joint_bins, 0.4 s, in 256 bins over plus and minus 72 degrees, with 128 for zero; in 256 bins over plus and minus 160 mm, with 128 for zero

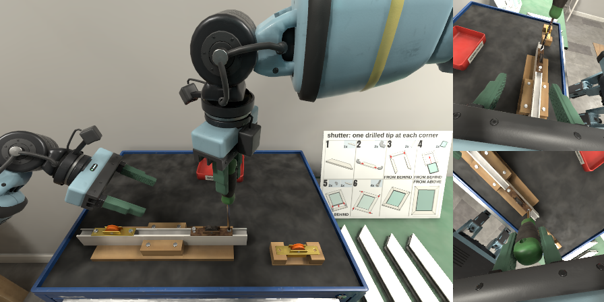R joints 134 13 -102 100 -59 83 21, 372 -3 223, 0 -1 -100, 87 -50 0, 33. L joints 52 55 -31 115 -69 73 -46, 404 174 141, 1 -83 -56, -100 0 -2, 70. Torso joints 502. Base. Head 0 38. Camera 121 0 480, 79 0 -61, 0 -100 0

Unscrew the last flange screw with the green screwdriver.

117 130 141 128 119 139 43 3 128 128 128 128 128 128 128 162 127 128 128 128 128 128
